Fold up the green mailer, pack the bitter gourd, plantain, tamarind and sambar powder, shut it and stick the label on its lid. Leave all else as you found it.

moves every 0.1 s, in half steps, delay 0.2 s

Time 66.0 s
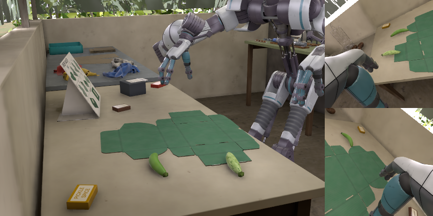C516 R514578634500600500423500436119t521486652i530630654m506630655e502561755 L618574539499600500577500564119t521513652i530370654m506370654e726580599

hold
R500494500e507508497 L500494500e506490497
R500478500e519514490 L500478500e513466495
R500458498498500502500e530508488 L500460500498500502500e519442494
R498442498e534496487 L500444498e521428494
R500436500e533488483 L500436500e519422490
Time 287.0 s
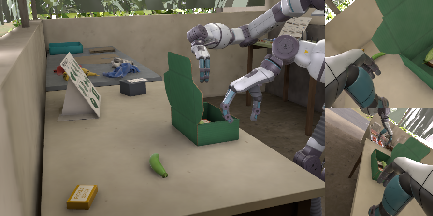C516 R548588680500598483498483402068t522513653i530602655m506602655e623548793 L561589533493600499598507519067t521486653i530398655m505398655e698555499

L377506462500502498500e390504529
L375506463500502498500
L375506465
L375508465498502500500
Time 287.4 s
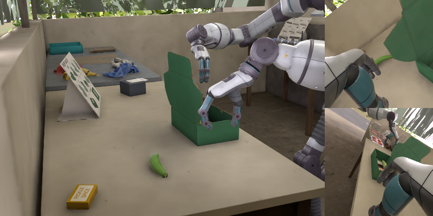C516 R548588680500599483498483401068t522513653i530602655m506602655e623548793 L540590523497600500598503518067t521486653i530398655m505398655e679556503

L375506465498502498500
L376506467
L378508470498502500500
L398514487498502500500
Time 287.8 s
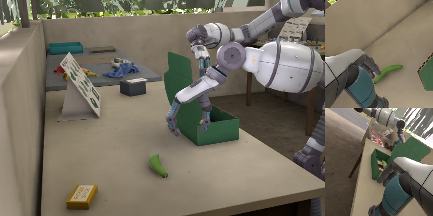C516 R548588680500599483499483401068t522513653i530602655m506602655e623548793 L515591515499600501599501516067t521486653i530398655m505398655e655554512

L422522505
L454544523
L479560530
L496550523e500516512
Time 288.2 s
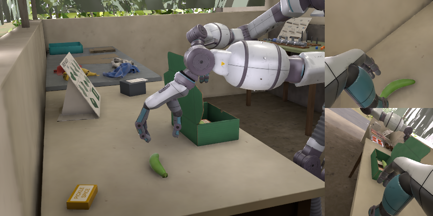C516 R548588680500599483498483401068t522513653i530602655m506602655e623548793 L494593512501600501599499514067t521486653i530398655m505398655e633546524

L500522508498500500500e502504502
hold
hold
L500500502
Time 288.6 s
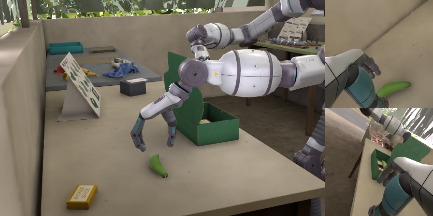C516 R548588680500598483498483402068t522513653i530602655m506602655e623548793 L491602515500600500599500515067t521486653i530398655m505398655e631548528

hold
L494518503500506500500
L483550509500518500500
L482568512500520500500
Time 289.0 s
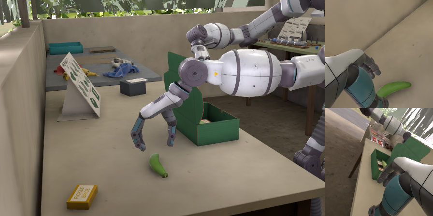C516 R548588680500598483498483402068t522513653i530602655m506602655e623548793 L491602516500600500599500515067t521486653i530398655m505398655e631549528

L487566507
L496550501t500498500i500503500m500503500
L502534500t501494500i500501500m501501500
L502518500t500498500m500501500
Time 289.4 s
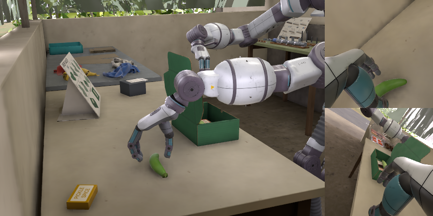C516 R548588680500598483498483402068t522513653i530602655m506602655e623548793 L488613517501600500600499504067t521486653i530398655m505398655e626549534

Lt500499500i500501500m500501500
Lt500501500
Lt500499500i500502500m500502500
Lt500496500i500505500m500505500
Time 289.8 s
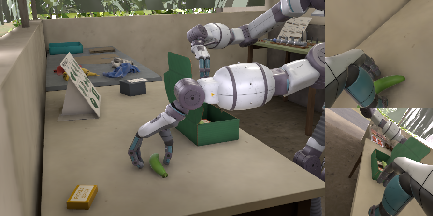C516 R548588680500598483498483402068t522513653i530602655m506602655e623548793 L488618517500600500600500504062t521483653i530400655m506400655e625550536

Lm500505500
Lt500496500i500505500m500505500
Lt500496500i500506500m500505500
Li500506500m500505500
Lt500496500i500506500m500505500
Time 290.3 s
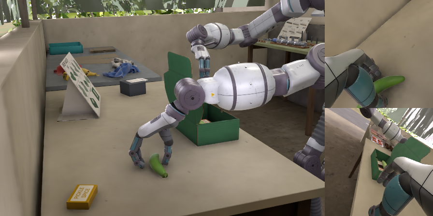C516 R548588680500598483498483402068t522513653i530602655m506602655e623548793 L488618517500600500600500505054t521479653i530403655m506405655e625550536

Lt500496500i500507500m500505500
Lt500496500i500507500m500505500
Lt500496500i500507499m500505500
Lt500495500i500508499m500505500
